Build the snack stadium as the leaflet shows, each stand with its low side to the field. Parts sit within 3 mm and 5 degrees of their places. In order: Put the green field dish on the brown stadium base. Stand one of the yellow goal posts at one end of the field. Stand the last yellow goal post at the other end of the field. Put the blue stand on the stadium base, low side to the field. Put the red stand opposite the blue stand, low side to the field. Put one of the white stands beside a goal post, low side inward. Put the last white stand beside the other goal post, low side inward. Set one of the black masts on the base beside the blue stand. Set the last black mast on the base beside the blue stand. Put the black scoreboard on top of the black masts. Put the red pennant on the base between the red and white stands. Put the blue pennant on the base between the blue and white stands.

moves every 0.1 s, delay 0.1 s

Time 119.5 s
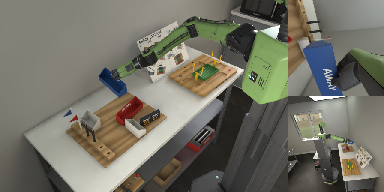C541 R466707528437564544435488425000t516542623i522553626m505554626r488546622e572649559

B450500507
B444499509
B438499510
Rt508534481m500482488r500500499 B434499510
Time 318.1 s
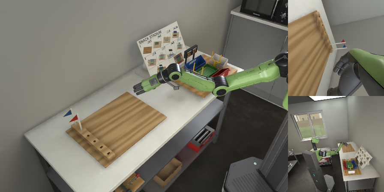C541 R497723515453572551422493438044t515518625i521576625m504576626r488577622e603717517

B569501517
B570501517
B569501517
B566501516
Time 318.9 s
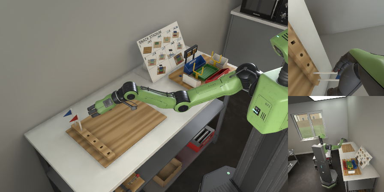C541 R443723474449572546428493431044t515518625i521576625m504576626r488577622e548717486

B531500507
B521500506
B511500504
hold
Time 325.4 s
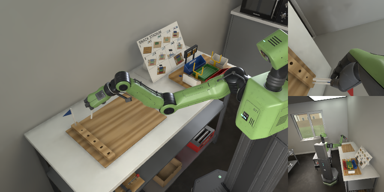C541 R445706470461579548422500437000t516539624i521552624m504553626r488552621e532713480

hold
hold
hold
hold
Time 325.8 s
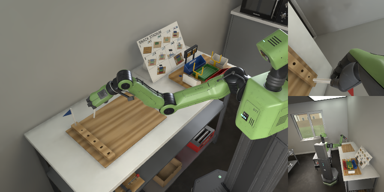C541 R446705469463579548422501437000t516539624i521552624m504553626r488552621e532714480

R500499501
hold
Rt497510496i500497499
hold
hold
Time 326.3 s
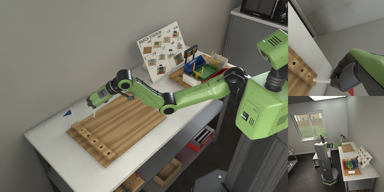C541 R446705470463579548422501438000t516539624i521552624m504553626r488552621e532713480

R506501503498503498500
R512502507496506496500
R515503509496508495500
R515502509496508495500
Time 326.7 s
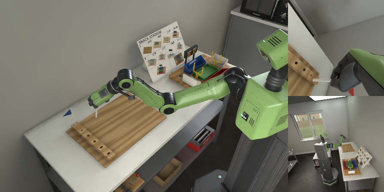C541 R449706471467582547419502441000t516540624i521552625m504553626r488552621e532714481

R510501505
R504500502499502499500
hold
hold
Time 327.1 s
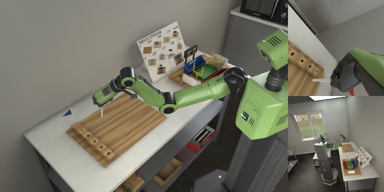C541 R453707473474585546415503447000t516540624i521552625m504553626r488552621e532715483

Rt496509497m500493497
B497500495
B492500487
B487500476
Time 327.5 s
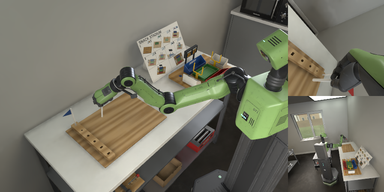C541 R453707474475585547415503448000t515539624i521551624m503553626r488552621e533714483

R502498502500500500500 B481501466
R501499502 B476501456
B471501449
B467502442
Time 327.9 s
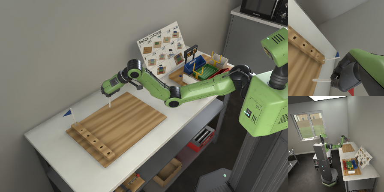C541 R463707495479585549410504456000t515540624i521551624m503553626r488552621e543714497

R501499500i500498499m501492496 B464502435
R502499501 B461503430
B457503426
B455503422
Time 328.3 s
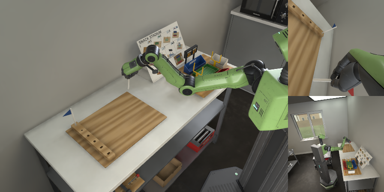C541 R488707534489585552404504473000t515540624i521551624m503553626r488552621e566714521

R502498500 B454503420
B453504417
B453504417
B454504419
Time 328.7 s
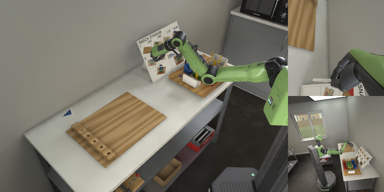C541 R529707576502585553400504497000t515540624i521551624m503553626r488552621e603714544

B455504422
B457503426
B460503431
R499500499 B463503436
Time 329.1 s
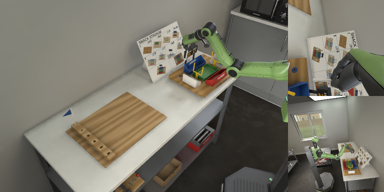C541 R580707607514585551402504521000t515540624i521551624m503553626r488552621e643714558

B467502442
B471502450
R499500499 B476502458
R498500499 B480501467
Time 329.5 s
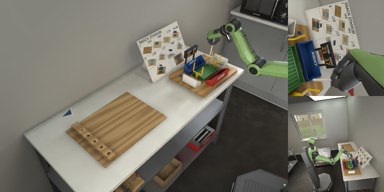C541 R621707621523585548407504537000t515540624i521551624m503553626r488552621e675714562

B486501477
B492501485
R498501500
hold
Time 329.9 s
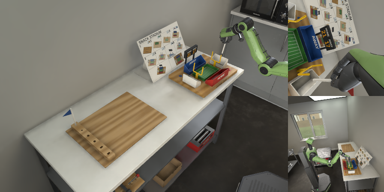C541 R639706624526585546410503544000t515540624i521551624m503553626r488552621e688714562

hold
hold
hold
hold
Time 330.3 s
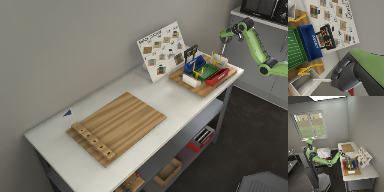C541 R639707624526585546410504544000t515540624i521551624m503553626r488552621e688714562

hold
hold
R506511497498503500500 B500500500
R513522494496507500500
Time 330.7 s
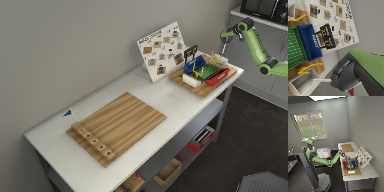C541 R639707625526585546411504544000t515540624i521551624m503553626r488552621e689714562

R519532491495510500500
R522534489495511500500
R522534488495511500500
R520531489495510500500
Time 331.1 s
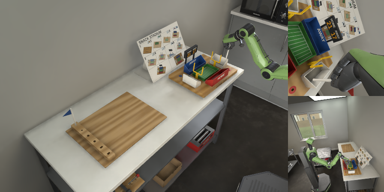C541 R647719621531587537417507555000t515540624i521551624m503553626r488552621e695723561

R514527492497507499500
R508522495498504499500
R503513498t496509497i499499500m502491496
hold
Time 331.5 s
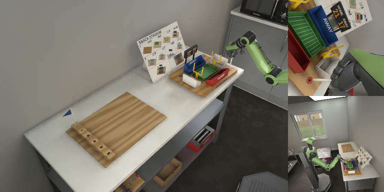C541 R653730617535589529423510563000t515540624i521551624m503553626r488552621e702731559

R500500500
Rt497506498i500501500m500494497
R500500500500501501500
R501502501500504502500
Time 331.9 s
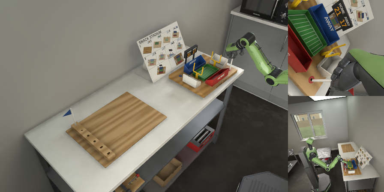C541 R653732617536589529424510564000t515539624i521551625m505553627r488552621e702731559

R503503502500506504500m500493496
R502504502
R501504500500502501500
R500504499
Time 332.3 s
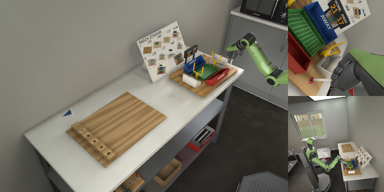C541 R654733618534590527427507568000t515539624i521552624m504553626r488552621e703732559

R499504499
R499504500
R500505500
hold
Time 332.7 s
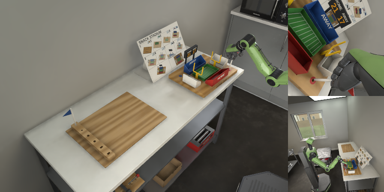C541 R654734617534590526427507568000t515539624i521552624m503552626r488552621e704733559

Rt498508497i500499500m501493497
Rt498510496i500498499
hold
R500502501
R500495501i500498500
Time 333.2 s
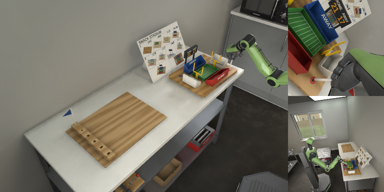C541 R654735617533590527427507568000t515539624i521552624m504552626r488552621e704733559

R500489500m501493496
R499490500
R500495499
hold
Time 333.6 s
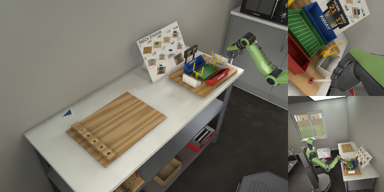C541 R654732617534590526427507568000t515540624i521552625m504553626r488552621e703731559

hold
R497502499499498499500
R495505498498497498500
R496505498
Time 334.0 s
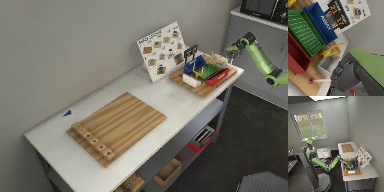C541 R653732617534590526426509567000t515540624i521552625m504553626r488552621e703731559

R498504499
R500504499
R500505500
R500505500
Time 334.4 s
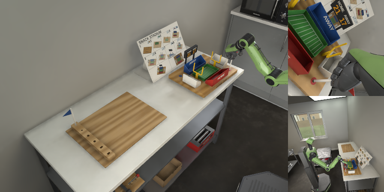C541 R653734617535590525426510566000t515540624i521552625m504553626r488552621e702732559

R500504500
R500502499
hold
hold
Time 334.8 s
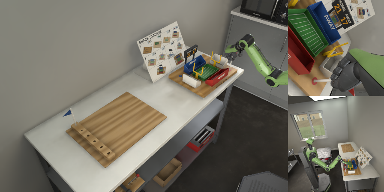C541 R653735617535590525426510566000t515540624i521552625m504553626r488552621e703732558

hold
R500502500
R500504501
R501505501
R501505501
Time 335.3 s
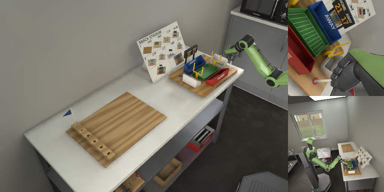C541 R653736617535590526426510566000t515540624i521552625m504553626r488552621e703733558

R501505500500500500500
R501505500
R501504500
hold
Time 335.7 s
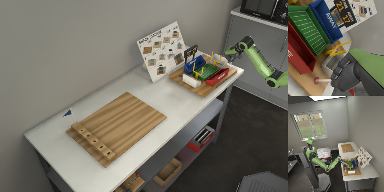C541 R653739617535590526426510567000t515540624i521552625m504553626r488552621e704734557

hold
hold
R500500500t498504499i500499500m500496498
Rt499500500i500499500m500499500
Rt500499500i500502500m500501500r500502500
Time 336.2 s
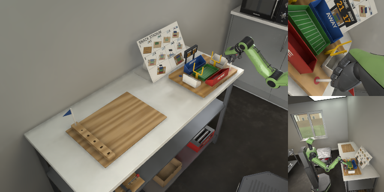C541 R653739617535590526426510567000t515539624i521552625m504553626r488552621e704734557

Rt500498500i500504500m500503500r500503500
Rt500497499i500505500m500504499r500505500
Rt500492500i500510500m500510500r500509500
Rt500492500i500511500m500510499r500510500
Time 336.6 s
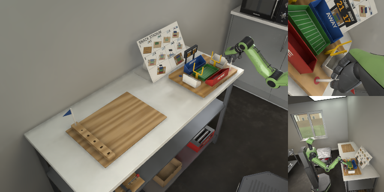C541 R653739617535590526426510567005t515536624i521556625m504557626r488557621e704734557

Ri500508501
Rm500502500
hold
R499498499
R496495497
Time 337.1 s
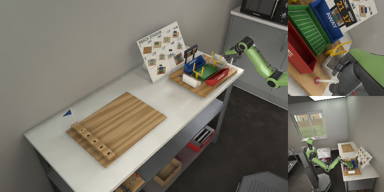C541 R653739617535590526426510567022t515529624i521565626m504566625r488565621e704734557

R493491495499500501500
R491489494498500502500
R490487493498500502500
R488485491497500502500
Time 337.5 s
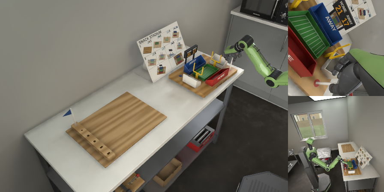C541 R651736615533591524426510566022t515529624i521565626m504565626r488565621e701733557

R490487492498500502500
R494493495499500501500
hold
R500500500500500500500
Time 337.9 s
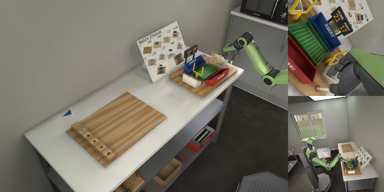C541 R647731612531593522425510566022t515529624i521565626m504565626r488565621e697730557

hold
hold
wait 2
R500501500
hold
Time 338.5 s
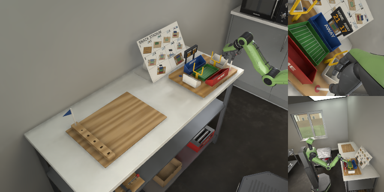C541 R647731612531593522425510566022t515529624i521565626m504565626r488565621e697730557

hold
hold
R497485501500499501500t500492501i500508500m500508500r500508500
R495470501501499502500t500489501i500511500m500511500r500511500
R495462501501499502500t500490500
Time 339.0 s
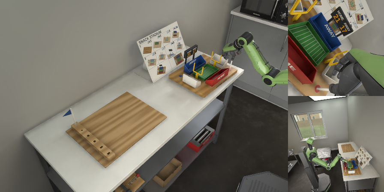C541 R646730612530593522425509565025t515527624i521567626m504567626r488567621e696729557

R496464500501499502500
R497477500
hold
R500500500
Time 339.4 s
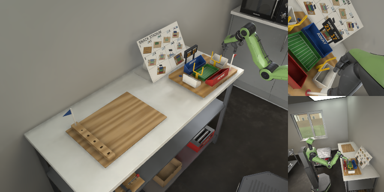C541 R644716613527593523424506564044t515518624i521576626m504576626r488576621e691721560

R500500500500500500500
hold
B502500504
B506500512
B511500522
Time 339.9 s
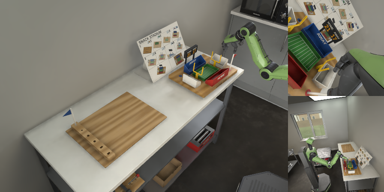C541 R644716613527593523424506564044t515517624i521576626m504576626r488576621e691721560

B516500530
R498501500 B520501538
B524501546
R498500499 B528501552
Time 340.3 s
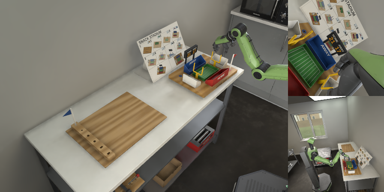C541 R625716608525594525418506557044t515517624i521576626m504576626r488576621e676721560

B531502558
B534502565
B537502570
B540503574
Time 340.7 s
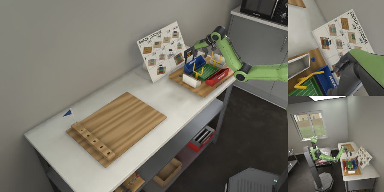C541 R588716595520594529410506542044t515517624i521576626m504576626r488576621e647721556

R499500499500499500500 B541503580
B542503581
B543503582
B544504584
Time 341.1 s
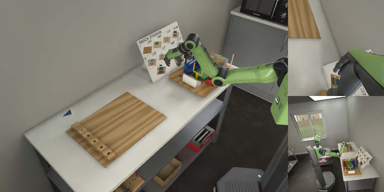C541 R543716567513593533402506520044t515517624i521576626m504576626r488576621e609721543

R500500499500500500500 B545504585
B544504582
B542503579
B541503577
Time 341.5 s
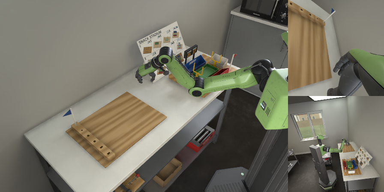C541 R502716526504593535400507495044t515517624i521576626m504576626r488576621e573721519

R502498500 B539503574
B537503571
B534503564
B531502557
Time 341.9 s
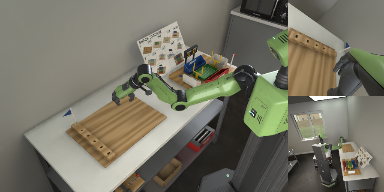C541 R476716482496593535404507473044t515517624i521576626m504576626r488576621e546721491

B527502550
R501499501 B523502543
B519502537
B515501528
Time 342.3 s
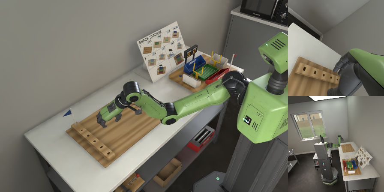C541 R464716448491593534409507458044t515517624i521576626m504576626r488576621e532721468

R501499501 B511501520
R501499502 B506501512
R501500502
hold
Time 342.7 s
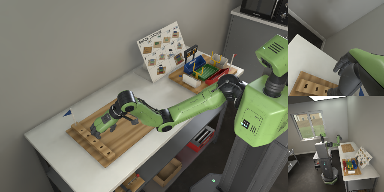C541 R460716435489593534412507453044t515517624i521576626m504576626r488576621e527721459

hold
R500499499500500500500
hold
R500500500
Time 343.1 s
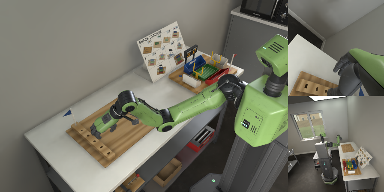C541 R460716435489593534412506453044t515517624i521576626m504576626r488576621e527721458

hold
hold
hold
R487503504501499502500 B500500500
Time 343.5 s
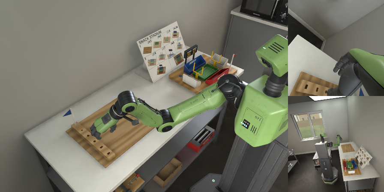C541 R460716434489593534412507453044t515517624i521576626m504576626r488576621e527721458

R473506509503498503500
R464510515504498504500
R460512519505498505500
R459513522505498506500
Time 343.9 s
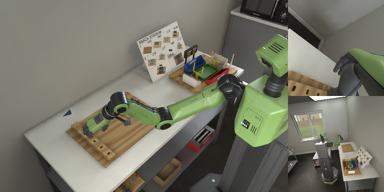C541 R449719439484591538413505451044t515517624i521576626m504576626r488576621e525719460

R460513524505498506500
R462515526506497506500
R464516528506497506500
R466517531506498506500
